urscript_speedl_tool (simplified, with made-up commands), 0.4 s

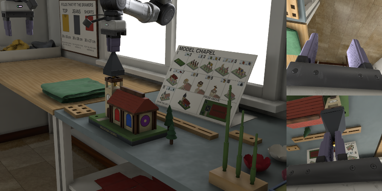R -110 165 1302, -1 100 0, -60 -1 80, 8. L -433 101 1237, 0 100 0, -80 0 -60, 62. Base. Camera 459, 0 26 97, 100 -1 0

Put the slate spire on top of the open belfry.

right: speedl(in_tool([0.000, -0.001, 0.032, 0.00, 0.00, 0.00]), a=5)
right: rq_move(255)
left: speedl(in_tool([0.000, 0.000, 0.000, 0.00, 0.00, 0.00]), a=5)
left: rq_move(88)
set_base([0.000, 0.000, 0.000])
